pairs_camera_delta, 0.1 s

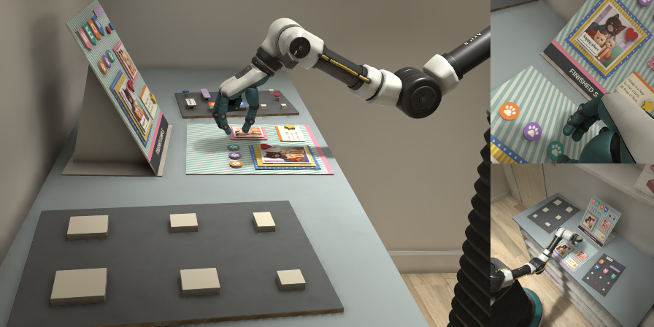R -18 -80 1339, -4 92 39, -98 4 -20, 24, tips 15 28 124, 23 67 125, 7 68 125, -10 40 65, -21 39 59. Base. Camera 506, 4 -92 -39

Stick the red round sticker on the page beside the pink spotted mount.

position x=+15 y=-22 z=+45 rotation rx=+0.1 ry=-3.7 rz=-1.6 grip=+4 thumb thumb_x=-1 thumb_y=-3 thumb_z=+1 index index_x=+0 index_y=+2 index_z=+1 middle middle_x=+0 middle_y=+0 middle_z=+1 ring ring_x=+0 ring_y=+0 ring_z=+1 little little_x=+0 little_y=+0 little_z=+1 | base forward=+0 left=+0 turn_left=+0.0
